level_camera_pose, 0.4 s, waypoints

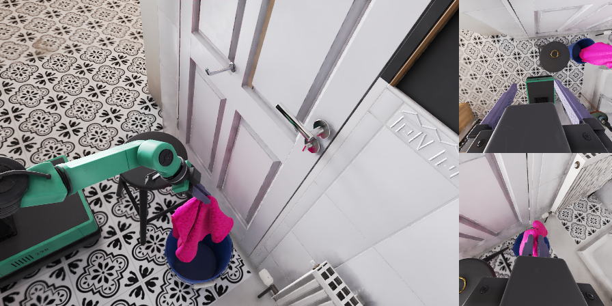R 48 742 381, 57 82 -2, -3 0 -100, 8. L -251 411 845, -1 100 0, 56 0 -83, 80. Camera 1457, 12 80 59, 99 -15 0
R512686345557582498497500400008 L437603461499600500556500417080

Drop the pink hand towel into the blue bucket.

R512703345558582498497500400006 L437621461500600500556500417080
